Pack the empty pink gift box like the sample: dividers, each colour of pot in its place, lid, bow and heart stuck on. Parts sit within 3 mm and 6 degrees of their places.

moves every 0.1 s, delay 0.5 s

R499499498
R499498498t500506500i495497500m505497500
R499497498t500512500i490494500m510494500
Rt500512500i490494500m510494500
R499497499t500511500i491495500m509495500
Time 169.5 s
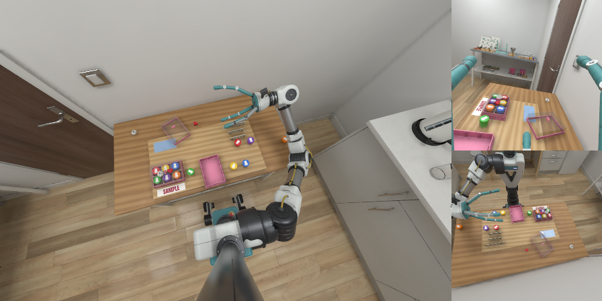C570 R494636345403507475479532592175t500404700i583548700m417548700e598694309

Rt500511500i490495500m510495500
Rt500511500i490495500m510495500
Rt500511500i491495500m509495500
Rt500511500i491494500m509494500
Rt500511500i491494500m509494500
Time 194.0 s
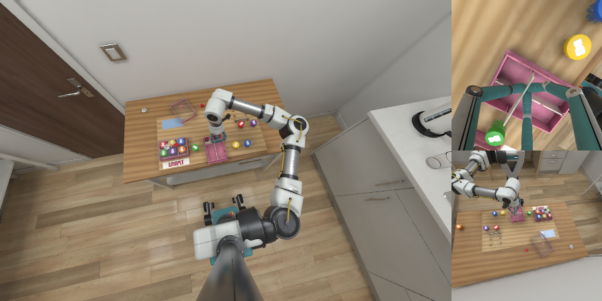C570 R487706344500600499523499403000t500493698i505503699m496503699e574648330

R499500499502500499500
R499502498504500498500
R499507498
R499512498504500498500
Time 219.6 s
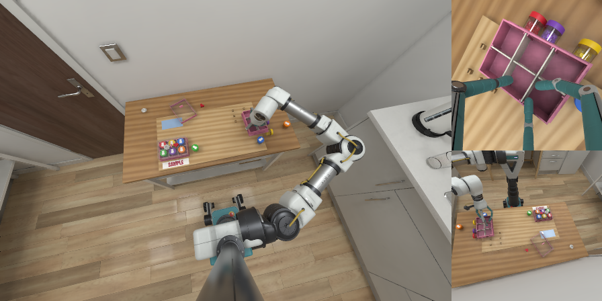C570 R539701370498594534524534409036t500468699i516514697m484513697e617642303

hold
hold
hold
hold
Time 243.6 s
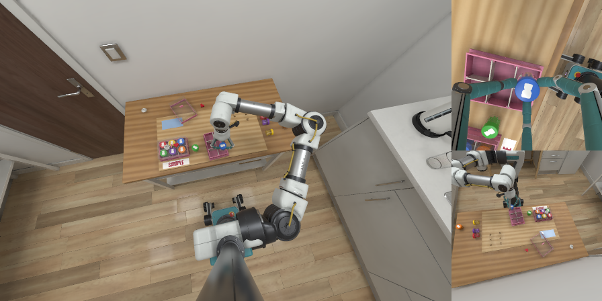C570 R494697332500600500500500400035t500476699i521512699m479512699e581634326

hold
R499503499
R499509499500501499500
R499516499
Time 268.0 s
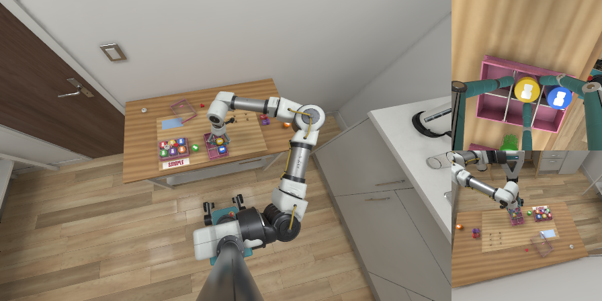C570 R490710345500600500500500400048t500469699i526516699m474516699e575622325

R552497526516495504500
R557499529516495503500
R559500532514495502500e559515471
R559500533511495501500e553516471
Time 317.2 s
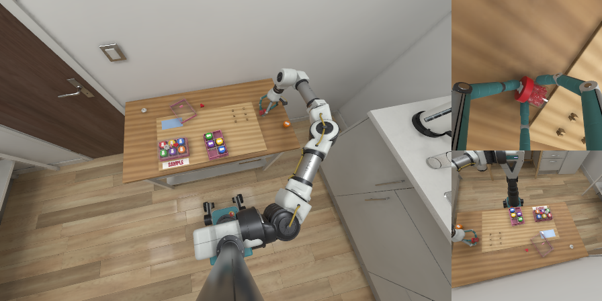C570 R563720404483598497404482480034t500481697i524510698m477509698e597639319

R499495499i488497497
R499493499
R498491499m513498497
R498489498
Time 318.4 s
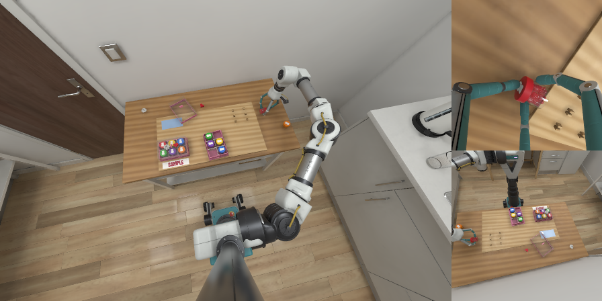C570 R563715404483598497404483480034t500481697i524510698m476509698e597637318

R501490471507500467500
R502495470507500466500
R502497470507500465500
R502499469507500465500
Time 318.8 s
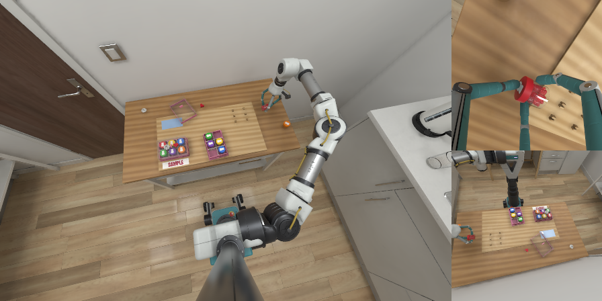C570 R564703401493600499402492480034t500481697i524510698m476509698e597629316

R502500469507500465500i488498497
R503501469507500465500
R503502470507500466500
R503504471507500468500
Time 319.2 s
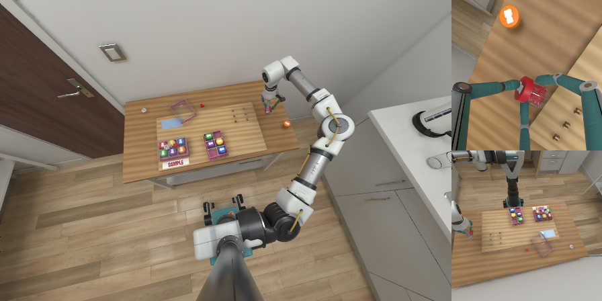C570 R567699393526596506406527480034t500481697i524510698m476509698e596621314

R503511475506500472500
R503520479505500476500
R502530485503500483500m513497497
R501535490502500489500e477523517
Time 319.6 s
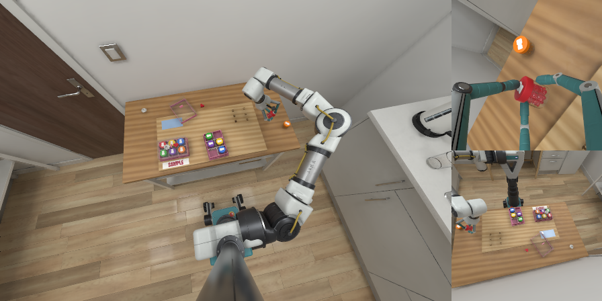C570 R570699386556582512420557483034t500481697i524510698m476509698e589615316

R501533493e483522514
R500526496500500497500
R500515497m512498497
R499507498
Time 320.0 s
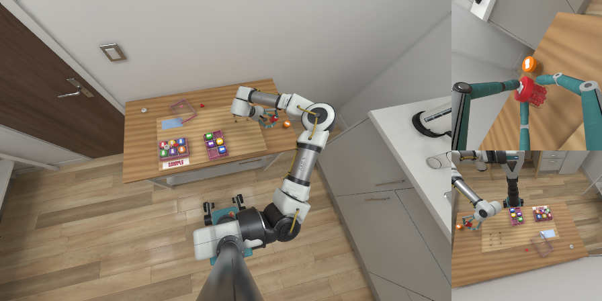C570 R573700377581556518446583489034t500481697i524510698m476509698e578614320

hold
hold
hold
R499502499
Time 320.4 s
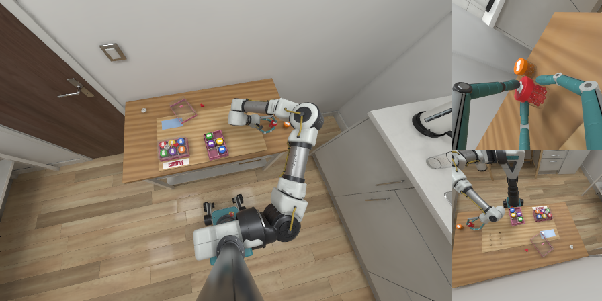C570 R574709375586547518454588490034t500481697i524510698m476509698e572620324

R499504499501501501500
R500505499
R500505499
R500504499500500500500
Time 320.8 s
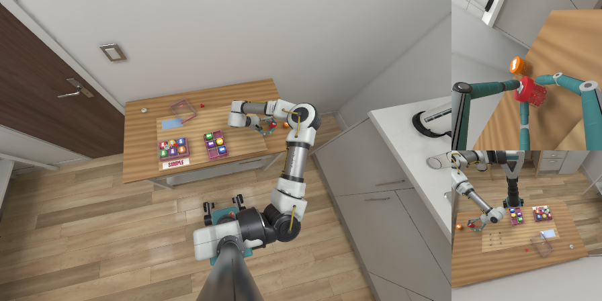C570 R574712375587546518455589490034t500481697i524510698m476509698e571621325

R499503499
hold
R499501499
hold
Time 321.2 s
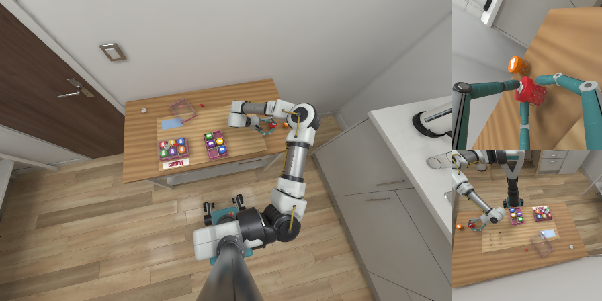C570 R574713375586547518454588491034t500481697i524510698m476509698e571622325

hold
hold
hold
Ri494499499m506499499
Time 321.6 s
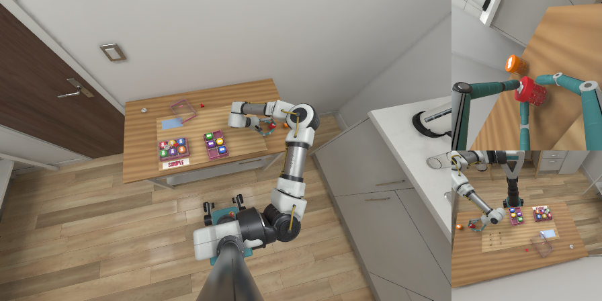C570 R574715375586547518454588490034t500481697i524510698m476509698e571623326

Ri500500501m500500501
Rt500499500i501501500m499501500
Rt500498500i501501499m499501499
Rt500497500i501501499m499501499
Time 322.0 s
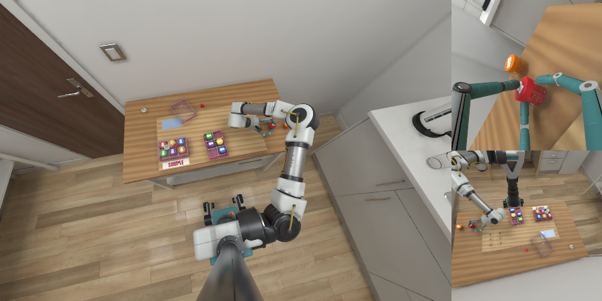C570 R574715375586547518454588490034t500481697i524510698m476509698e571623326

Rt500496500i502501500m498501500
Rt500489502i506505501m494505501
Rt500489502i505506501m495506501
Rt500491502i502505501
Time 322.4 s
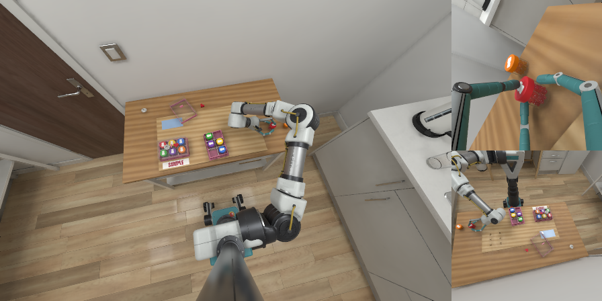C570 R574715375586547518454588490036t500481697i526510699m475510699e571623326

Rt500496501m500503500
hold
Rt500499500m500501500
Rt500499500
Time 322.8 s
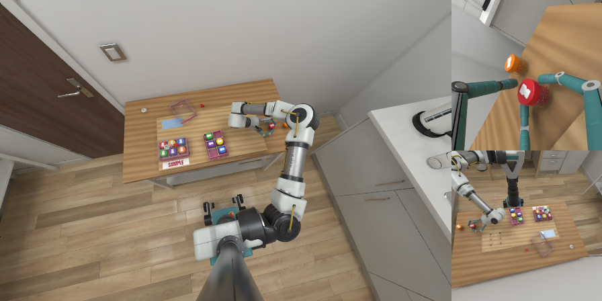C570 R574715375586547518454588490045t500475697i528512699m472512699e571623326

hold
hold
R496492498
R492486497
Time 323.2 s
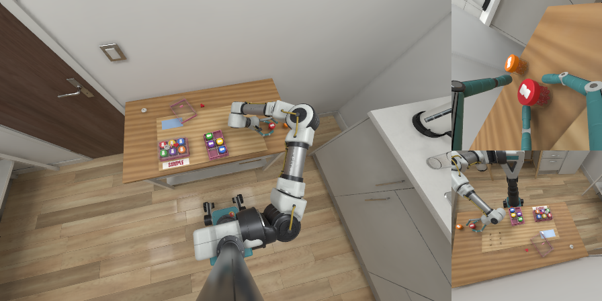C570 R575715375586547518454588490057t500466700i531517700m470517699e571623326

R488477496499499501500
R485472495498498502500
R485471495495495507500
R487473494491491511500
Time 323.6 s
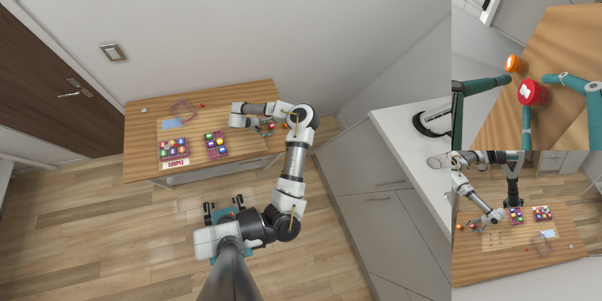C570 R575715375586547518454588490057t500465700i531517700m470517699e571623326

R488475492486485517500
R490477491484480521500
R491479491483476524500
R494482492484474524500e572504464
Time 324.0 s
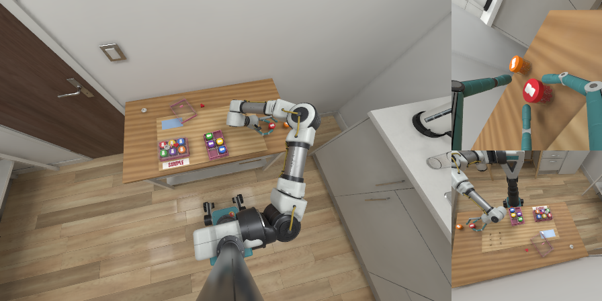C570 R572710374586548518453588489057t500465700i531517700m470517699e571620325

R498486493486472524500e575516461
R503491494488471524500e577531459
R508495494490469523500e575541456
R511498495493469522500
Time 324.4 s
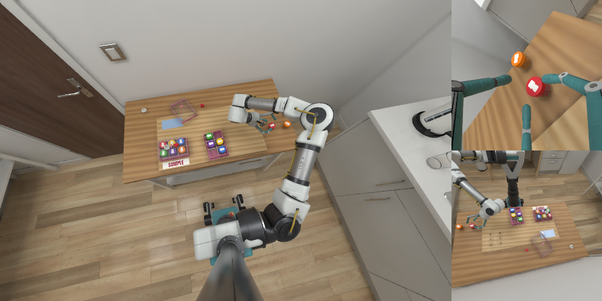C570 R567703372575563522443578472057t500465700i531517700m469517699e581613319

R512500496496471520500
R511501497498475518500
R508501497500480514500
R505501497500486509500
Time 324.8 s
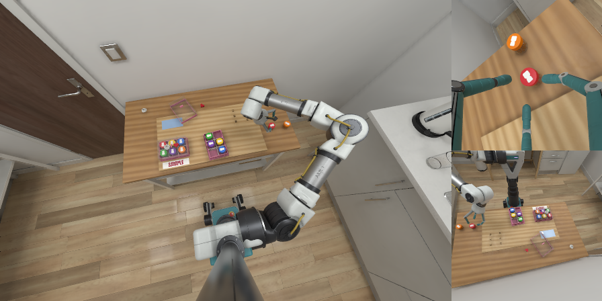C570 R564701371548583528438555444057t500465700i531517700m469517699e603616307

R502500498501491505500
hold
hold
hold
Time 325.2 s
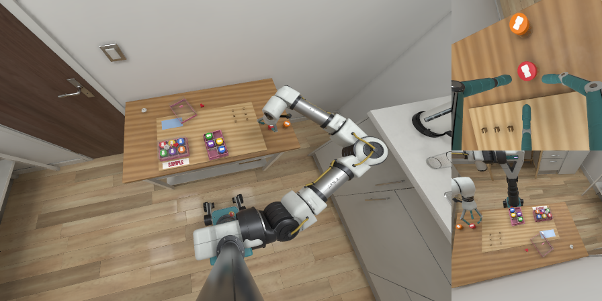C569 R565702371518593532449537422057t500465700i531517700m469517699e622629293

hold
R502501501496500501500t500503500i498499500m502499500
R505503504492500502500t500504499i495497499m505497499
R510507509485500503500t500502500i498499500m502499500
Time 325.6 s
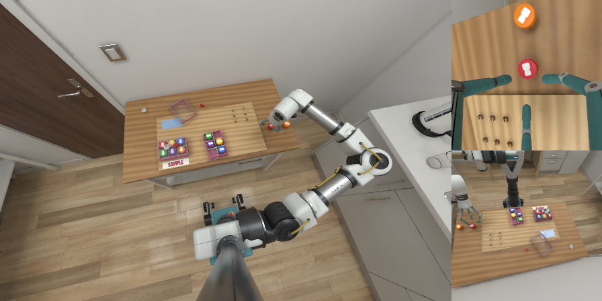C570 R566702370506594534456533416057t500465700i531517700m469517699e628634287

R513511513480500504500t500503499i495498499m504498499
R515512514478500504500t500499501i501501501m499501501
R514513514479500503500i501501500
R511514510484500503500
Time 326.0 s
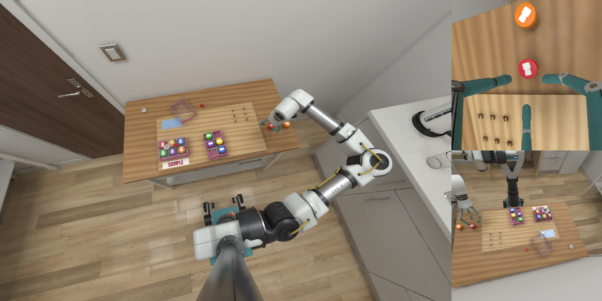C570 R566702370506594534457533416057t500465700i531517700m469517699e628634287

R507517506489500502500
R504518503
R501516501e496502505
Re498502503
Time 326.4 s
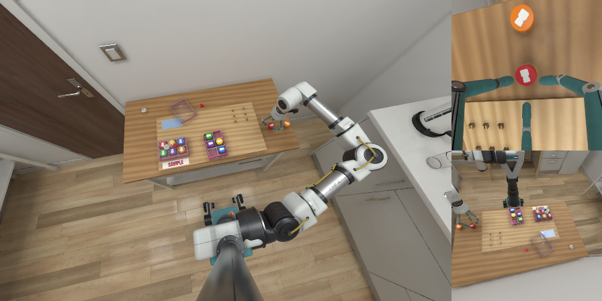C569 R569706373503599516456515412048t500469699i526515699m474515699e624634293

hold
R499500498
hold
hold
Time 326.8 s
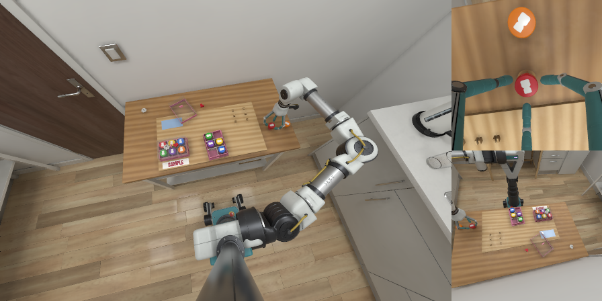C570 R572710374500600501456501410052t500467700i528516699m472516700e620634298

hold
Rt500504500i498499500m503498500
Rt500506500i496498500m505497500
Rt500506500
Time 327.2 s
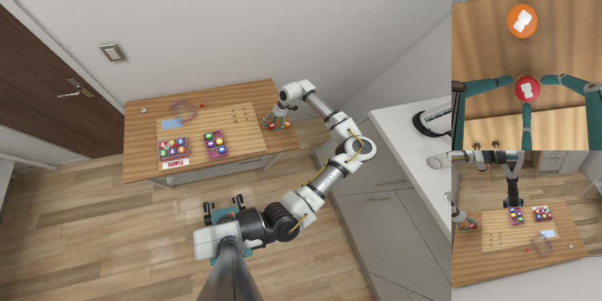C570 R573714375500600500456500410052t500467700i528516699m472516700e620634299

Rt500506500i496497500m505497500
Rt500506500i496497500m505497500
Rt500506500m505497500
Rt500503499i498499500m503498499
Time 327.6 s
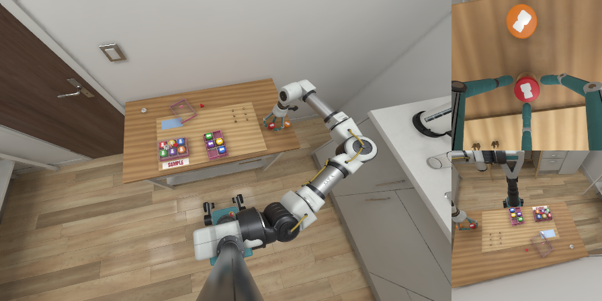C570 R573714374500600500456500410051t500468700i528516699m472516700e620634298

Rt500507498i493496498m508495497
Rt500511496i487492496m513492495
Rt500512496i485491495m515491495
hold
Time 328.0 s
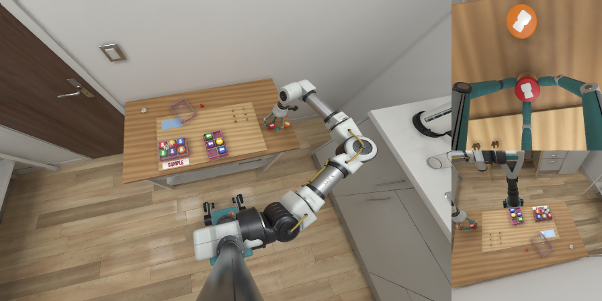C570 R573714374500600500456500410039t500475700i523514699m478513700e620634298

R499493499
R498486498t500510497m514490495
R495476498501496500500
R490469496503491500500
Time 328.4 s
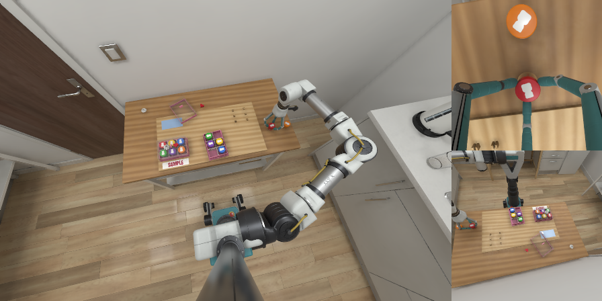C570 R573714374500600500456500410036t500477700i523513699m479513700e620634298

R481467494505482499500
R473470492508473499500
R465476490510466498500e500492497
R460482489512461497500e502493495
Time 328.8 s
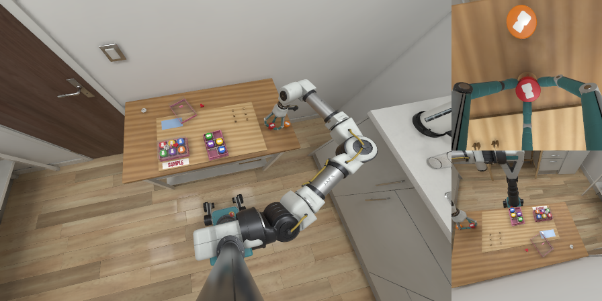C570 R573713374500600500456500410035t500478699i522513699m479513699e620634298

R457485488513459495500
R456488487513457494500
R456488487513457493500
R456489488512457492500
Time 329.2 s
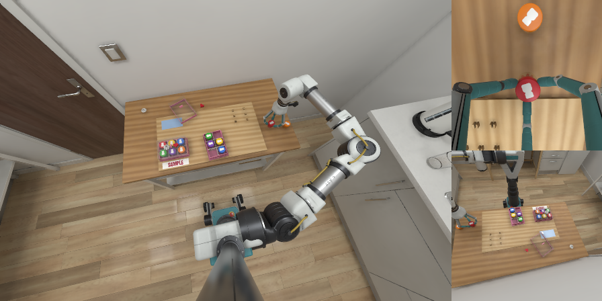C570 R568704374500600504470504405035t500477699i522513699m479512699e620632297

R455489488511457491500e492492506
R455491489509457490500i485493496e488489509
R455492489507457489500
R455494489506457489500
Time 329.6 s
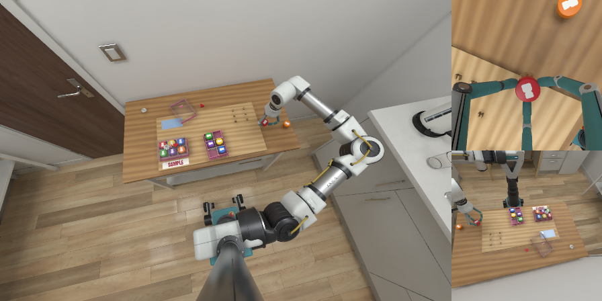C570 R556699371500598518512517402035t500477699i522513699m479512699e620629297

R455494489504457489500
R454495490503457489500
R454496490501456489500e474491519
R454498491499456488500
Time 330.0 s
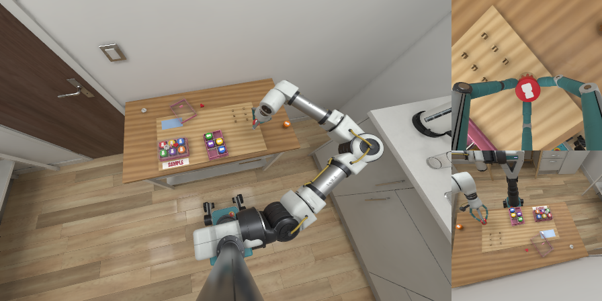C570 R542696369498596529556525421035t500477699i522513699m479512699e617626298

R455499491497457488500
R455500492496457488500
R455501492494457488500t500510498i486491496m514492496
R455502492492457488500
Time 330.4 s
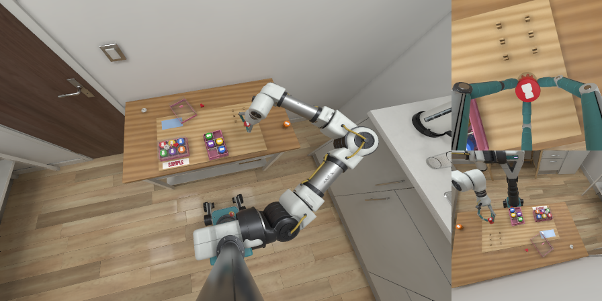C570 R528695366495594532588519457035t500477699i522514699m479512699e611623304

R455502493491457489500e455499525
R455503493490457490500
R456503493490457491500
R458503493490459493500
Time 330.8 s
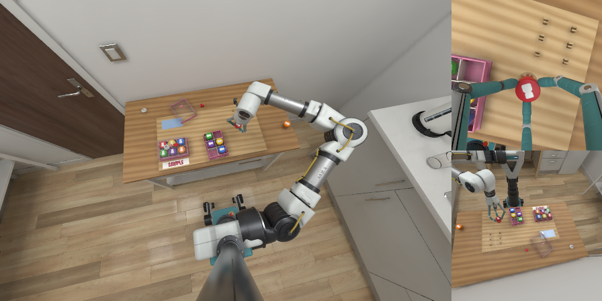C570 R514694364493596528600506501035t500477699i522514699m479512699e601620310

R462503494491464495500
R469503494492469496500
R476502495494477498500
R483500496496483499500
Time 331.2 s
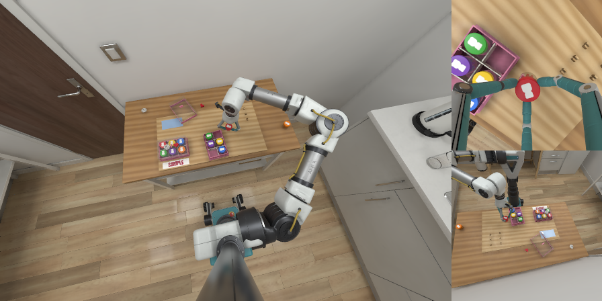C570 R501696361496599516589497546035t500477699i522513699m479512699e587619318

R490500497
R495499498499495500500
hold
hold
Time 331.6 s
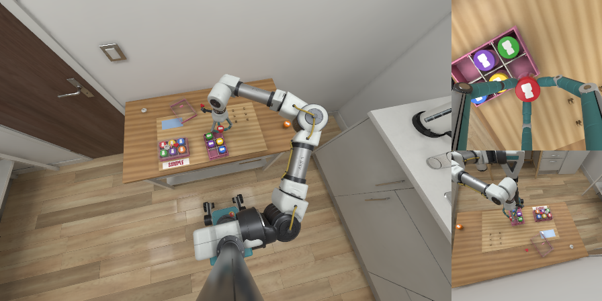C570 R490697358499600504563498577035t500477699i522513699m479512699e574621324

R499499499
hold
hold
R499499499500500499500
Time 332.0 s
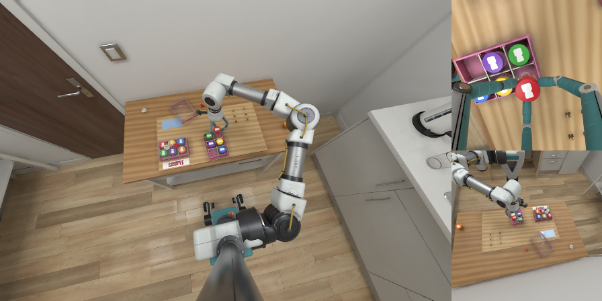C570 R486697357499600500552500586035t500477699i522513699m479512699e570622326

R499501499
R499505498
R499512498500501499500
R500519498e501508502
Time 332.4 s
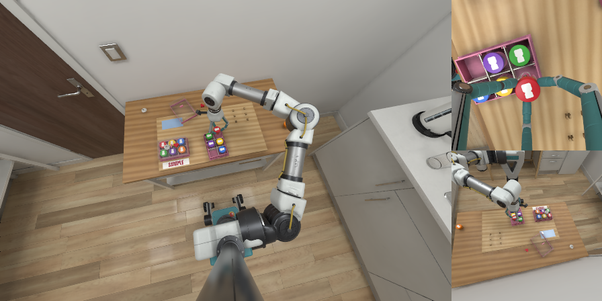C570 R486697357499600500551500586035t500477699i522513699m479512699e570623326

R500524498e500509503
R500526498i485493495
R499524498
R499519499
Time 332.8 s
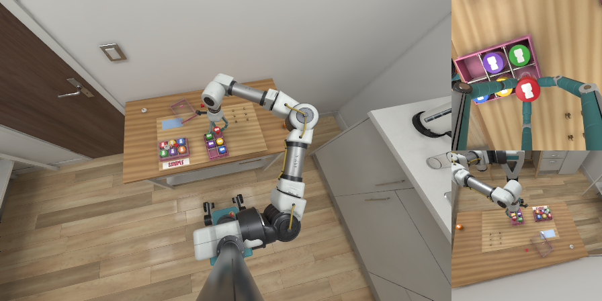C570 R486698357500600500551500586035t500477699i522513699m479512699e569623326

R499513499
hold
hold
hold
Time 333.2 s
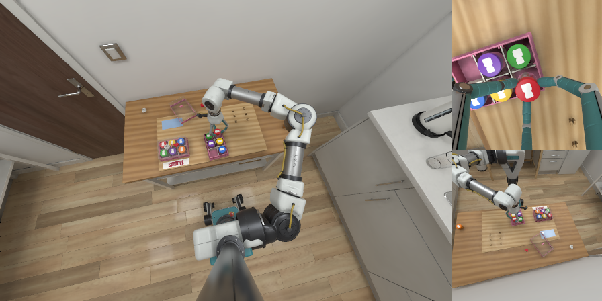C570 R486705357501600500551500586035t500477699i522513699m479512699e569625327

hold
hold
Ri486491495m515492495
R499499499
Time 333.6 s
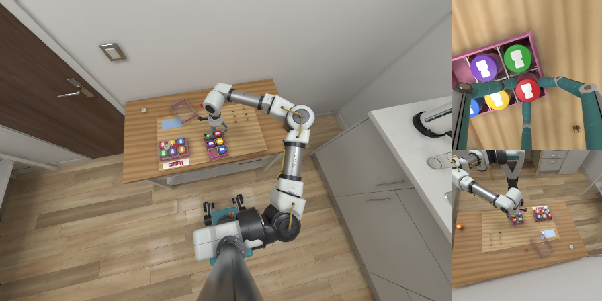C570 R486710357501600500551500586035t500477699i521513699m479512700e569627327

hold
hold
Rt500505499i493496498m507496498
Rt500501500i499500500m500500501
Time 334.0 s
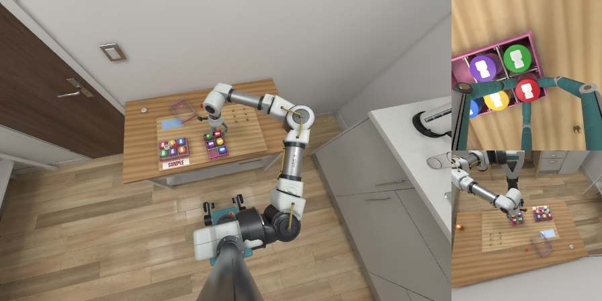C570 R486710357501600500551500586035t500477699i521513699m479512700e569627327

Rt500499500i501501500m499500500
Rt500498500i501501500m499501500
Rt500498500i501501500m498501500
Rt500497500i502501500m498501500
